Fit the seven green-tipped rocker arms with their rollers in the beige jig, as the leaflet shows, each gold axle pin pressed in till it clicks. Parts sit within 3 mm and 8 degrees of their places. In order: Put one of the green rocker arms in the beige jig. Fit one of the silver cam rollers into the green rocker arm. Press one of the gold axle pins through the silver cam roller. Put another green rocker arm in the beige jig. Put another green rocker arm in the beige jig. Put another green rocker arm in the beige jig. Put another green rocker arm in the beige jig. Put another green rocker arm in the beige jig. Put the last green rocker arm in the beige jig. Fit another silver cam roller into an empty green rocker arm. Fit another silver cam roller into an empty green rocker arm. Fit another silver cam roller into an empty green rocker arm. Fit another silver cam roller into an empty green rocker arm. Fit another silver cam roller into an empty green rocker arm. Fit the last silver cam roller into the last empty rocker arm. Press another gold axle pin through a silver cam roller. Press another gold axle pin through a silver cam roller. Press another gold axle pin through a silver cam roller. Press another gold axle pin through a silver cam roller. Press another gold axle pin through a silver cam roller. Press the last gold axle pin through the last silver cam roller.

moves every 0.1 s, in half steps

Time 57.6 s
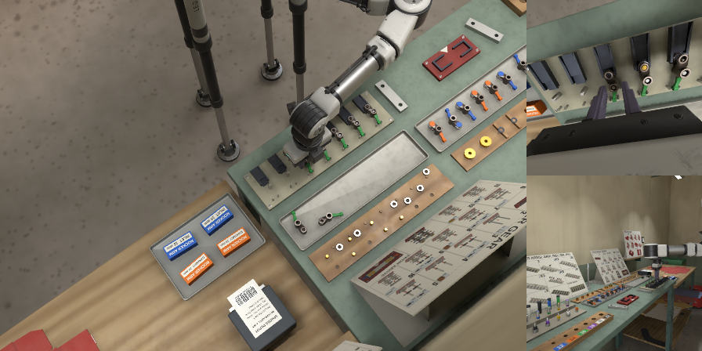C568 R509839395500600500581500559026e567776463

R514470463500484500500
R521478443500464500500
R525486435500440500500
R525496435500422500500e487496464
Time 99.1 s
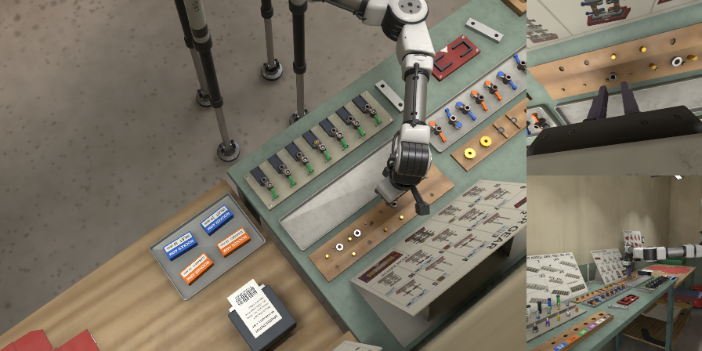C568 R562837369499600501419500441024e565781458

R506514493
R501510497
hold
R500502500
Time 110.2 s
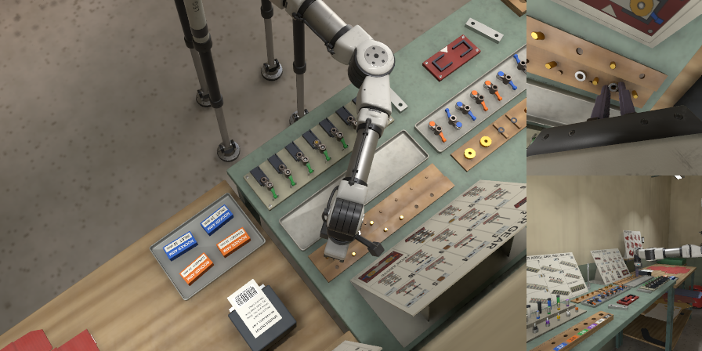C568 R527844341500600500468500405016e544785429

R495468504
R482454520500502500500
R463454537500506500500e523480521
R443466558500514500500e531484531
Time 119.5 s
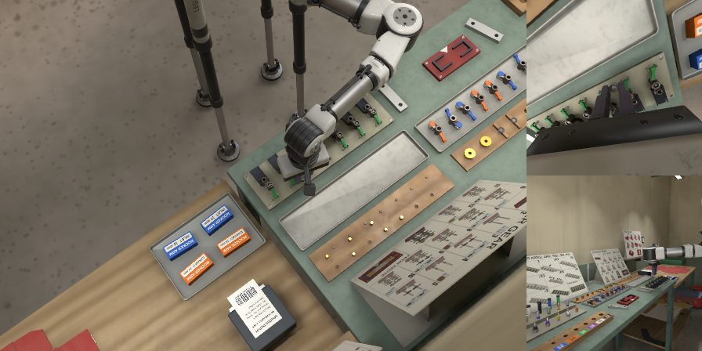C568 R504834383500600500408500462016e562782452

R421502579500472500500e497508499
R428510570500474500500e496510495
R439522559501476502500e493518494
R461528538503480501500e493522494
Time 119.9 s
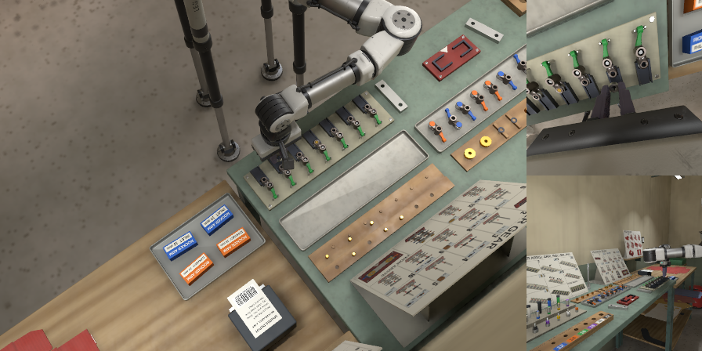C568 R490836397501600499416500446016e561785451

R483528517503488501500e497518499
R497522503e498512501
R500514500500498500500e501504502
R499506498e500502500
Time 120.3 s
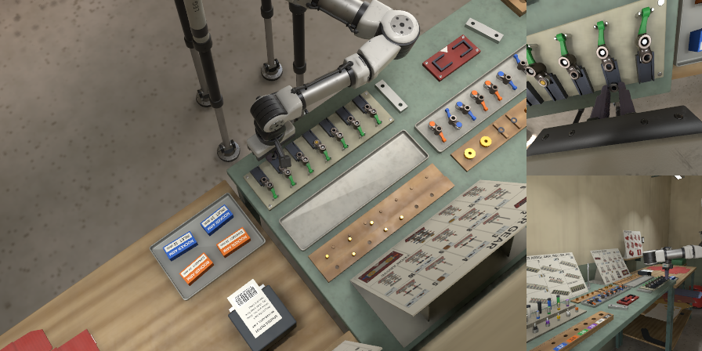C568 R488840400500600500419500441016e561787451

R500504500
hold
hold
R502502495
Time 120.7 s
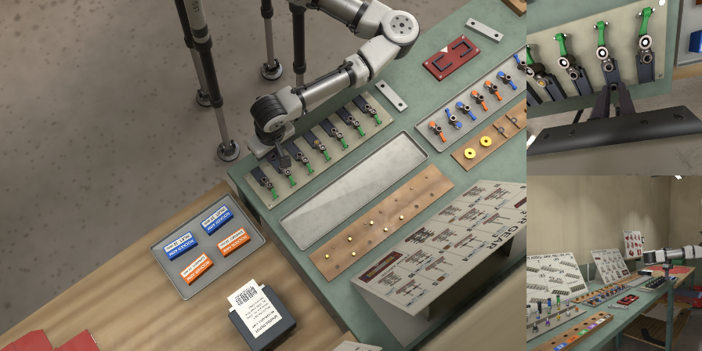C568 R488841399500600500420500441016e561787451

R507502489
R513502478
R520502473
R521500471
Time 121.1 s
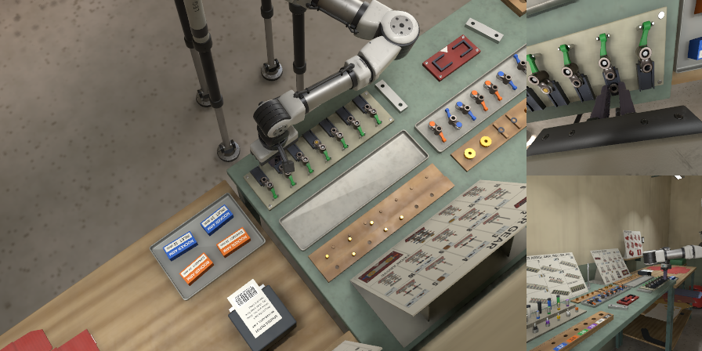C568 R490841396500600500419500441016e561788451

R520500473
R514500480
R508500488
R504500494
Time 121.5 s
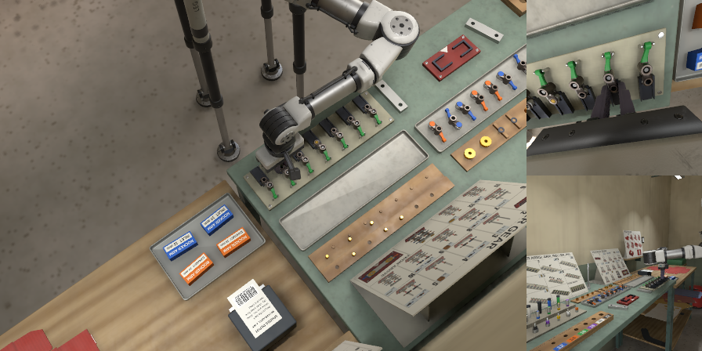C568 R493841392500600500419500441016e560787451

hold
hold
hold
R500500500500500500508
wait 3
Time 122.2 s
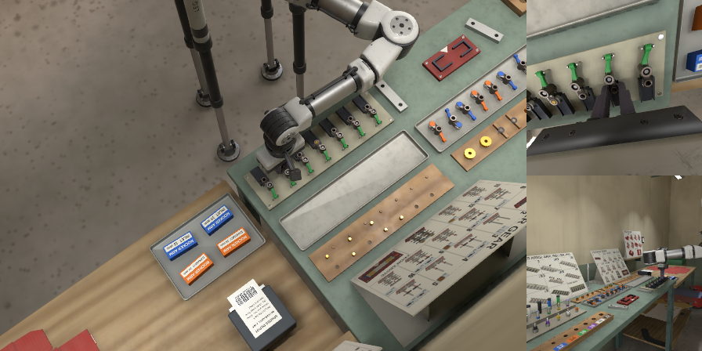C568 R493841392500600500420500441016e560787451

hold
hold
R500490500
R500476496
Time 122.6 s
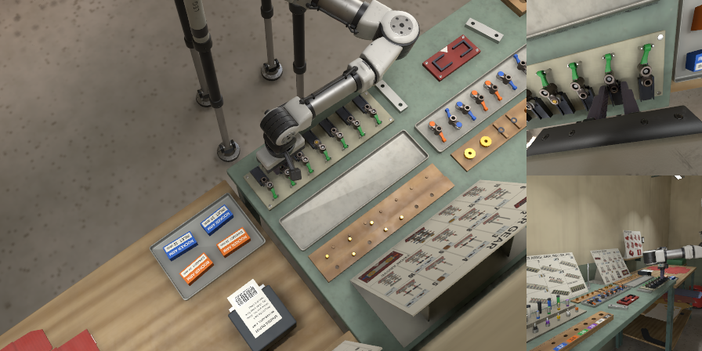C568 R493841392500600500420500441024e560787451

R512466474e498476490
R527470441e492472478
R542478412500500500492
R549492396
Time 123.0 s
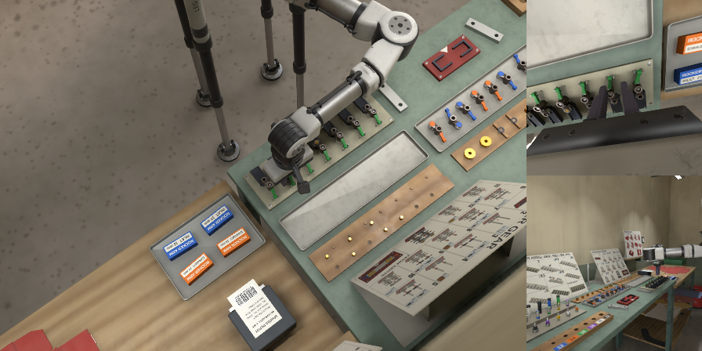C568 R499835379500600500419500441024e559783447

R553498390
R552500389e467488451
R552500389e464484449
R552500389e459482447
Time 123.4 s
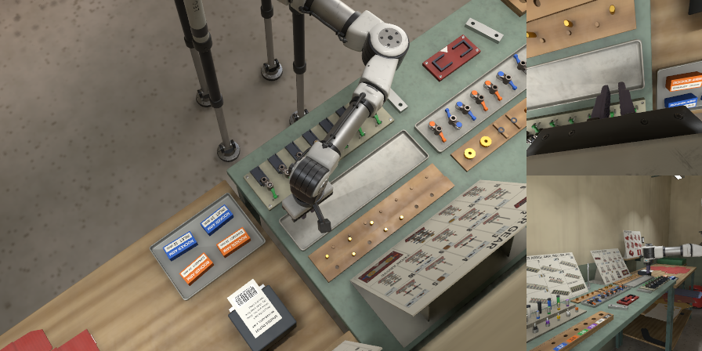C568 R510834357500600501419501441016e552781437

R551504391e451490444
R550504394e444490442
R541508410e444498448
R529512436e456502461
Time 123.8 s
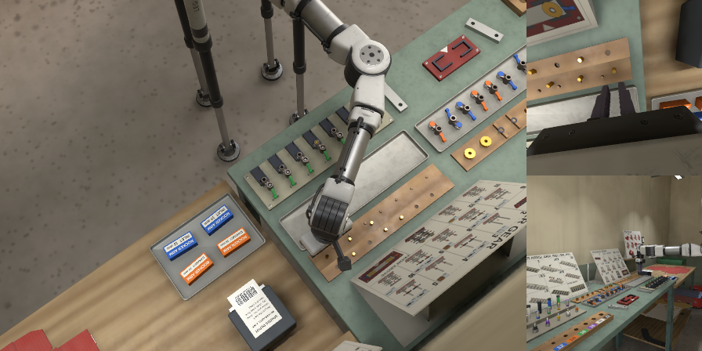C568 R518835340500600501420500441016e541779425

R518514463e473504478
R509514484e488504492
R502510495e497504499
Re503500503
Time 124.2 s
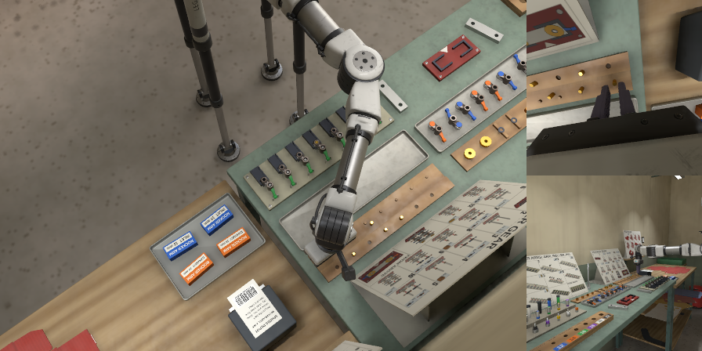C568 R520838335500600501419500441016e538780422

R500504500
hold
hold
hold
hold
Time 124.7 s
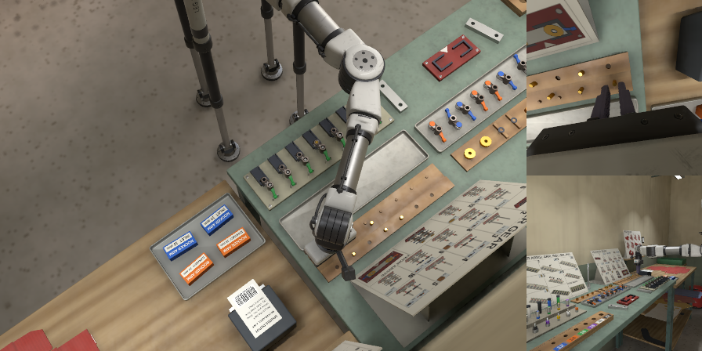C568 R520838335500600500419500441016e538780423

R500508500
R500516500
R500522500
R500520500
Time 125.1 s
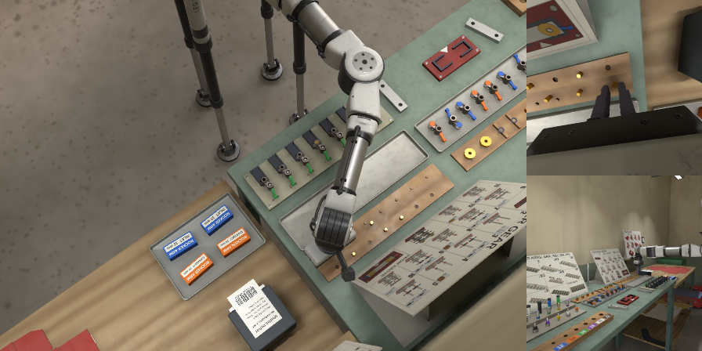C568 R520841335500600501419500441016e538781423

R500514500
R500508500
hold
hold
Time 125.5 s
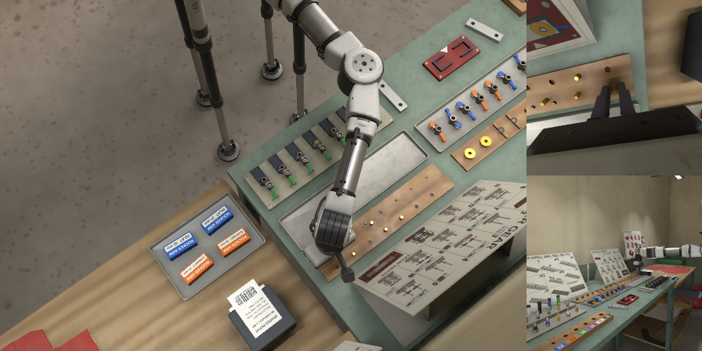C568 R520843335500600500419500441016e538782423

R500500500500500500484
hold
hold
hold
hold
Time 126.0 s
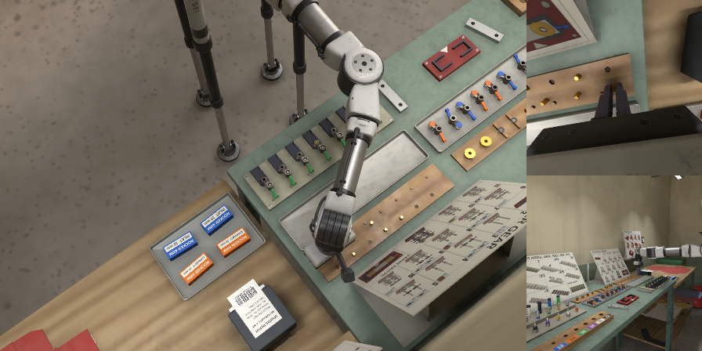C568 R520843335500600500419500441007e538782423

hold
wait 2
R498486501
R497470503
R485454518
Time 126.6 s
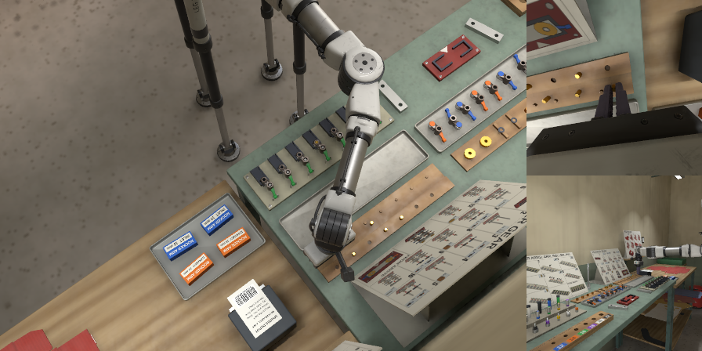C568 R520840335500600500419500441007e538781423

R470452539
R451464563e542486538
R440482578e543494541
R433496589
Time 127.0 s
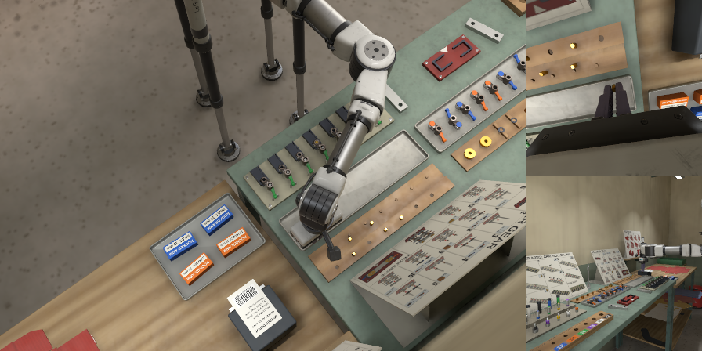C568 R512833346501600499419500441007e545778429

R431500590
R429502591
R430502588e520508525
R430500588e516502520
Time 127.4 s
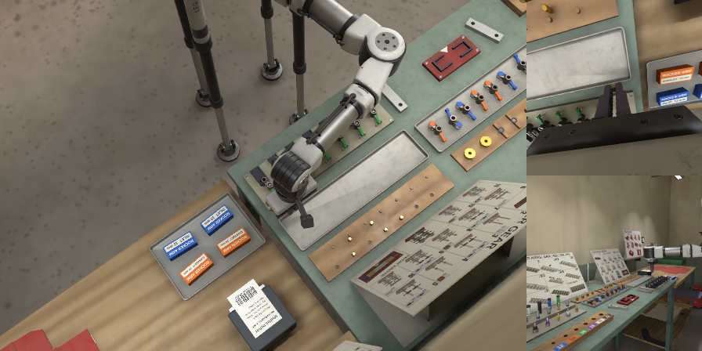C568 R498833363501600499419500441007e551781435

R432500587e513504517
R436504581e509510512
R446504572
R461508551
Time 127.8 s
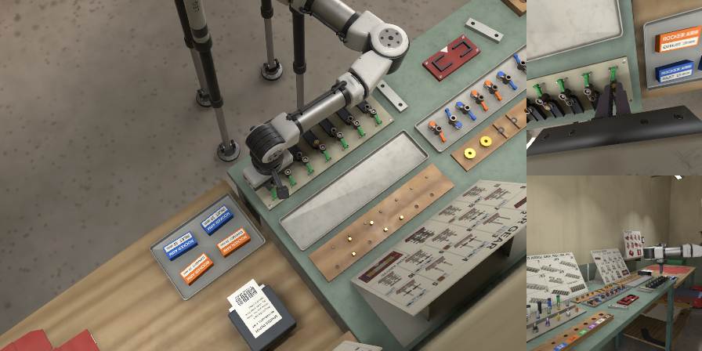C568 R487833378500600499419500441007e553782438

R477510530
R490512512
R495510504
R498506501
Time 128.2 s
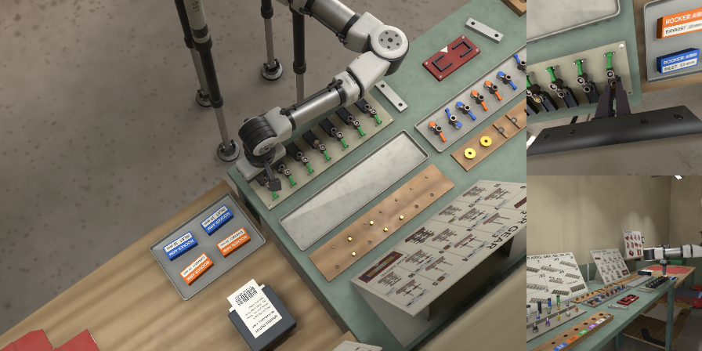C568 R482835383500600500419500441007e553784438

R500504500
hold
hold
hold
R500502500
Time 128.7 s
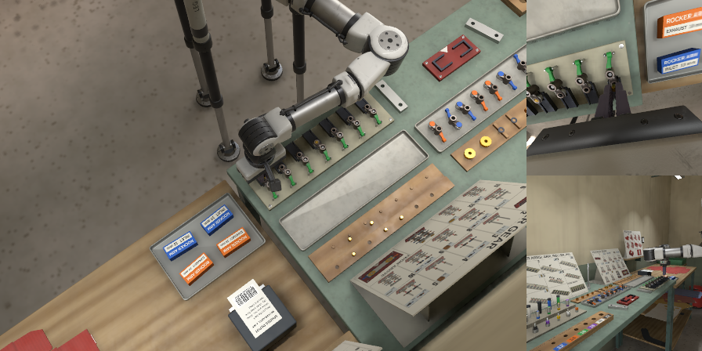C568 R482836383500600500419500441007e553784438

R500506500
R500512500
R500516500
R500514500
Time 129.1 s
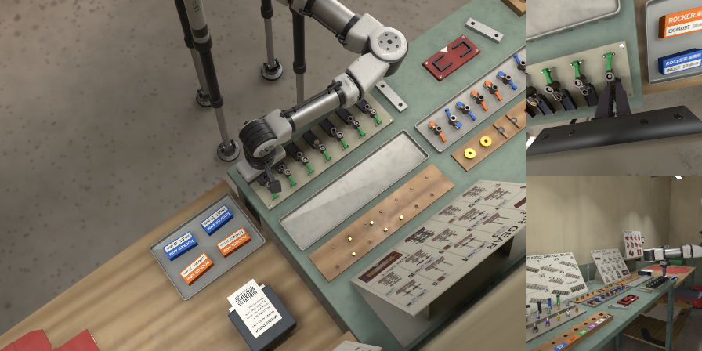C568 R482838383500600500419500441007e553785438

R500510500
R500506500
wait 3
R500500500500500500514
R500500500500500500507
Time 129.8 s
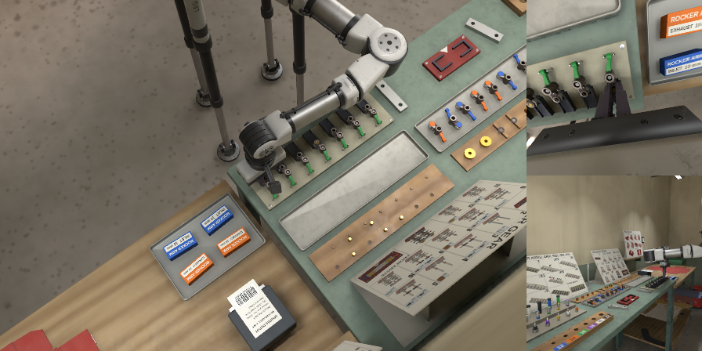C568 R482839383500600500419500441007e553786438

hold
hold
hold
hold
R500496500
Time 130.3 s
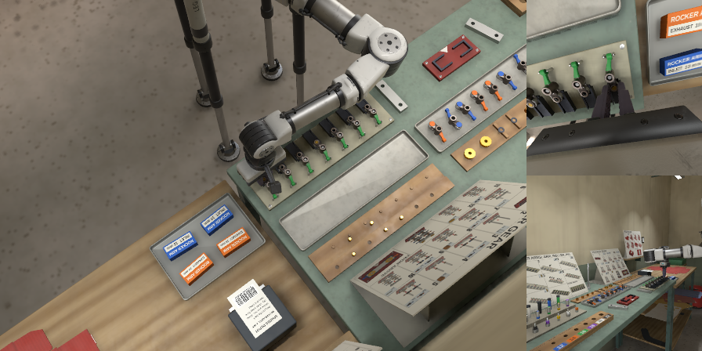C568 R482839383500600500419500441014e553786438

R498490501
R498490501500500500486
R499494503
hold
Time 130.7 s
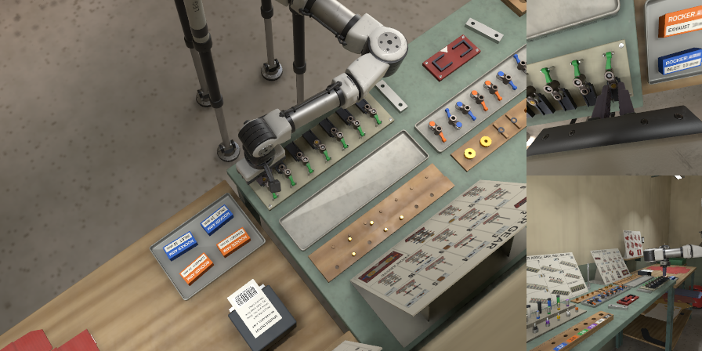C568 R482838384500600500419500441010e553785438

hold
hold
hold
R500504500
R500508500
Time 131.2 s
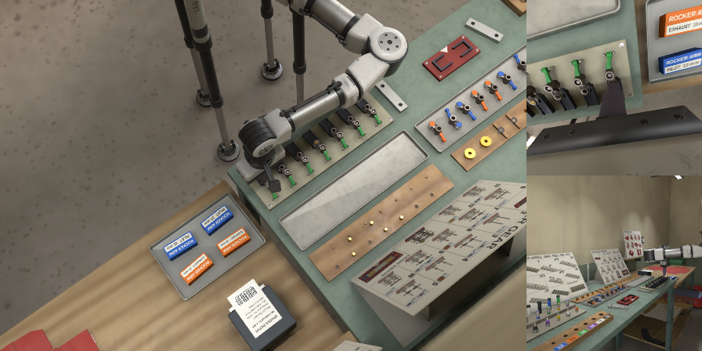C568 R482838384500600500420500441000e553785438

R500512500
R500514500
R500512500
hold
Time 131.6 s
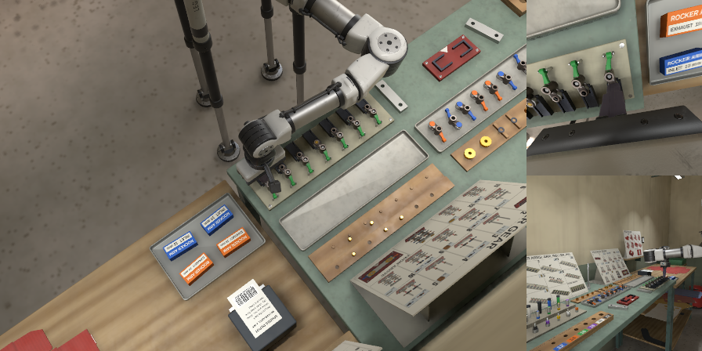C568 R482839384500600500420500441000e553786438

hold
R503496497500500500516e503492501
R511482489e502484499
R535472468e505478502
R560474448e506480504
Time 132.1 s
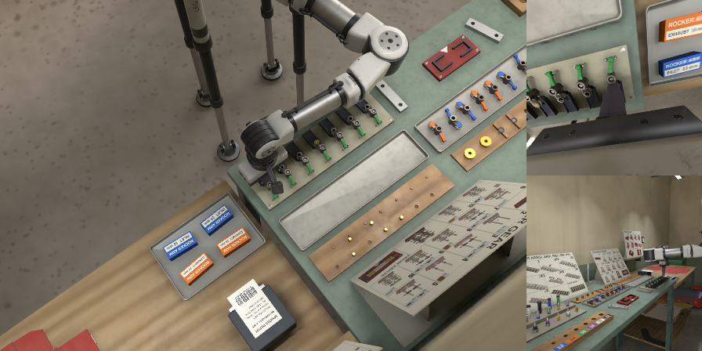C568 R485836381500600500419500441000e553784438

R578486430e507486506
R586494423e503492503
R588500422e499494498
R588500422500500500500e495488491
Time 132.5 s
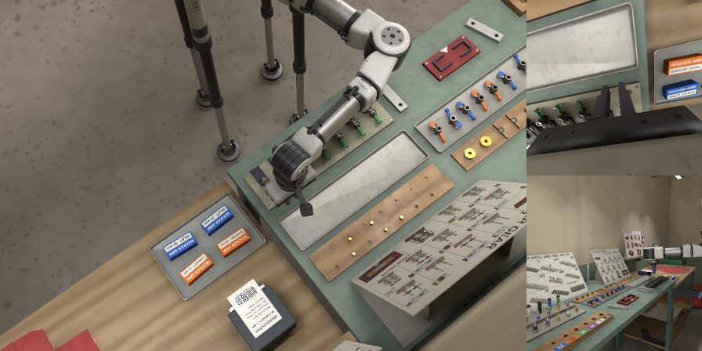C568 R501835367500600500420500441016e554782439

R588500422
R588500420
R588502422
R588502422e474488469
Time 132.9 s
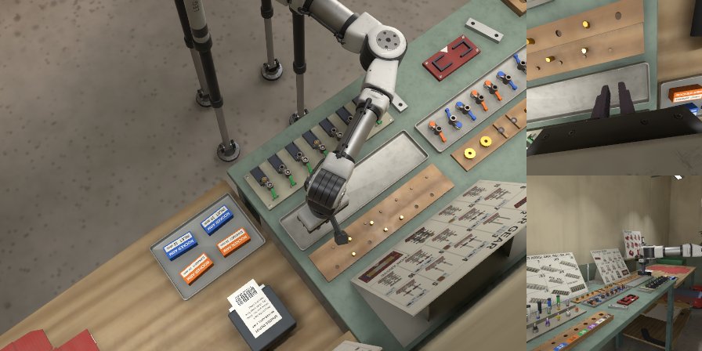C568 R517834353500600501420500441016e550780435

R585504425
R577506431
R555510447
R534512466
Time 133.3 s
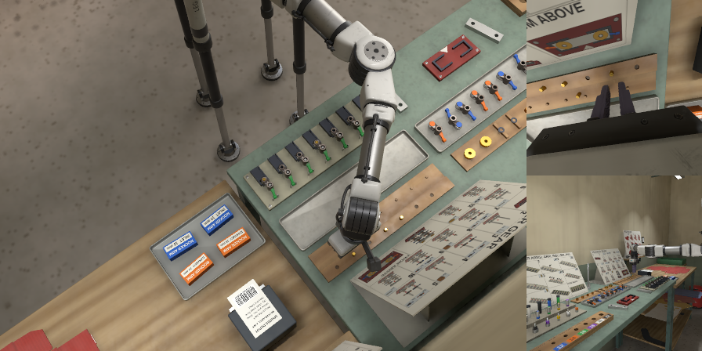C568 R533835339499600501420500441016e543779427

R515512484
R504510494
R502508499
R500504500
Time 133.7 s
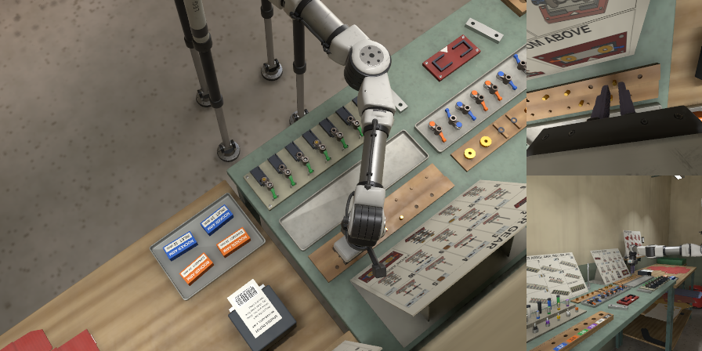C568 R536838336500600501419500441016e541780426

R500502500
hold
hold
R500508500
R498516501
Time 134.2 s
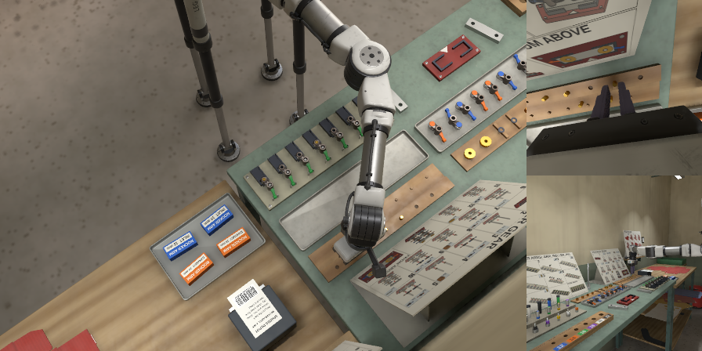C568 R536838336500600500419500441016e541780426

R498522501
R500520500
R500514500
R500508500
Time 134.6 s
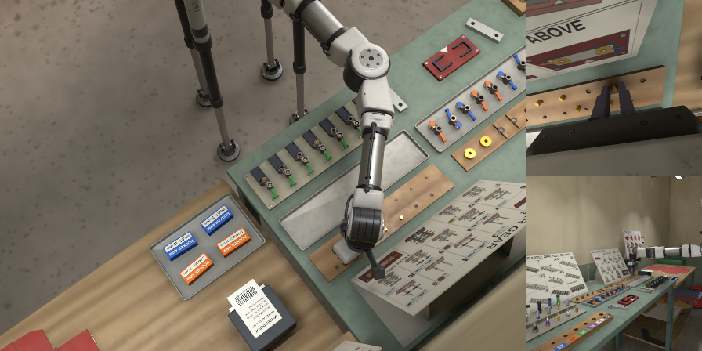C568 R536842336500600501419500441016e541782426

R500504500
hold
R500500500500500500484
hold
hold
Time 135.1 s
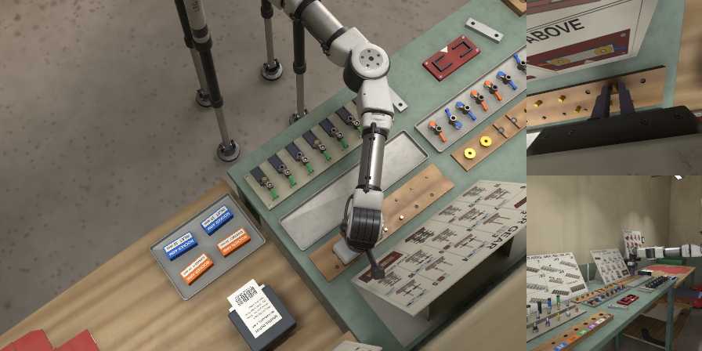C568 R536843336500600500419500441016e541783426

hold
hold
hold
hold
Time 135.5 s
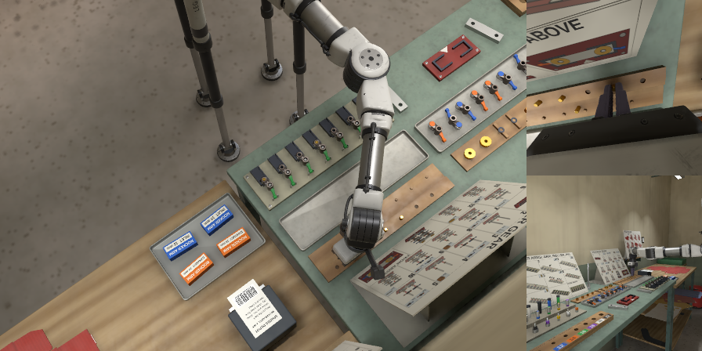C568 R536843336500600500419500441007e541783426

hold
R500484500e503484501
R498466505
R481452524
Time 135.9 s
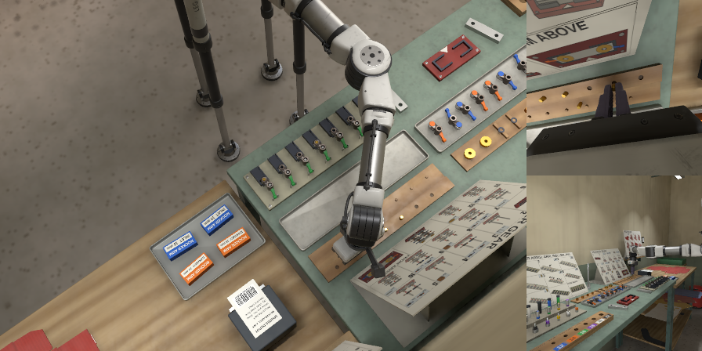C568 R536838337500600500420500441007e542780426

R461454551
R444468574
R435484588e552500560
R427498596e544508554
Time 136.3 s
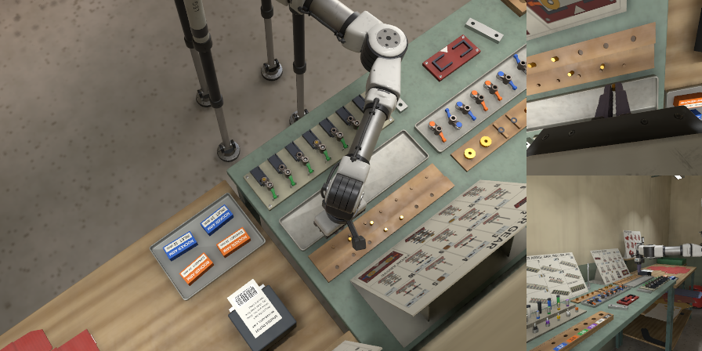C568 R526833349501600499420500441007e551779435

R425500596e539506552
R425500596e529512543
R428502598e525510540
R427500596e518510532
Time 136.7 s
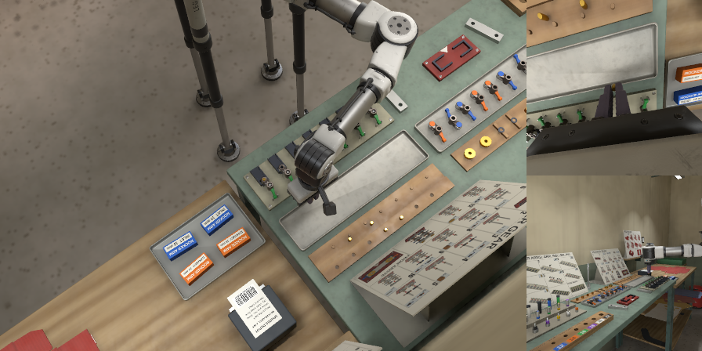C568 R510833370501600499420500441007e558780445

R425502596e518510530
R428500593e513508523
R434504587
R452506565
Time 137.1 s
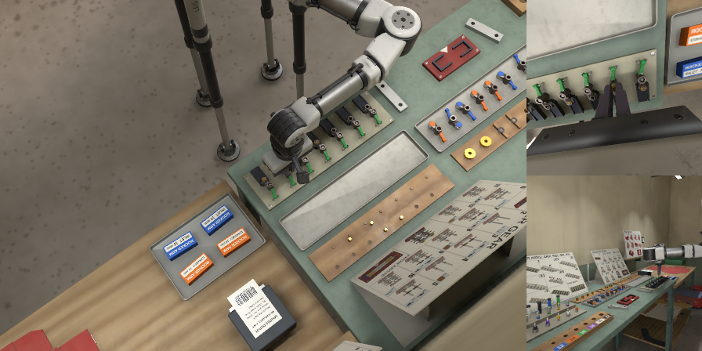C568 R496833388500600499419500441007e561782450

R469510542
R484512519
R492512507
R498508501
